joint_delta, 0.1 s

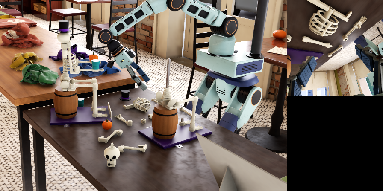R joints 2 61 -20 67 34 96 16, 505 -11 131, -50 45 -74, -68 -73 1, 104. Torso joints 310. Base. Camera 1569 1392 741, -56 -75 -36, -81 59 4

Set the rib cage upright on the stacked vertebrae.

R560506491535586503542500 B500500500
